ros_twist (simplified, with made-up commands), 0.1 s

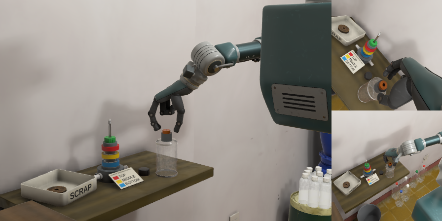R 509 -43 140, 3 1 -100, 92 40 3, 42, tips 15 19 124, 24 75 125, 6 75 125, -10 40 66, -22 39 59. Base. Camera -334 798 412, 70 -69 -19, -70 -71 0

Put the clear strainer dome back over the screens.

twist: {linear: {x: -0.001, y: 0.001, z: -0.044}, angular: {x: 0.00, y: 0.00, z: 0.00}}
gripper: {position: 0.041}
thumb: {thumb_x: 0.002, thumb_y: 0.016, thumb_z: 0.005}
index: {index_x: 0.000, index_y: -0.010, index_z: 0.000}
middle: {middle_x: 0.000, middle_y: -0.015, middle_z: 0.000}
ring: {ring_x: 0.000, ring_y: 0.000, ring_z: 0.000}
little: {little_x: 0.000, little_y: 0.000, little_z: 0.000}
cmd_vel: {linear: {x: 0.000, y: 0.000}, angular: {z: 0.00}}
